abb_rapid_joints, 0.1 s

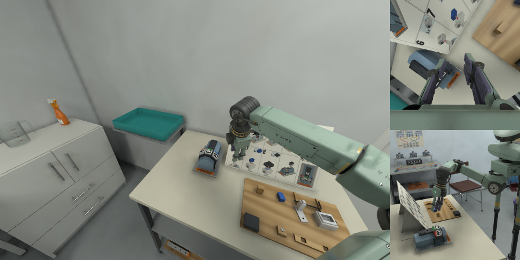R joints 57 108 -74 114 -83 88 119, 715 26 962, 30 -1 -96, -82 -52 -25, 40. Torso joints 607. Base. Camera 239 33 1359, 79 31 -53, 37 -93 0
MoveAbsJ [57.1,107.6,-74.5,114.0,-82.7,88.1,118.6], vmax, fine, tool0;
g_MoveTo 40.0;
Set_torso [607.4];
Set_base [0.0,0.0,0.0];

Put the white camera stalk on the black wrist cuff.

MoveAbsJ [66.1,105.6,-72.2,118.1,-84.2,88.4,97.8], vmax, fine, tool0;
g_MoveTo 32.2;
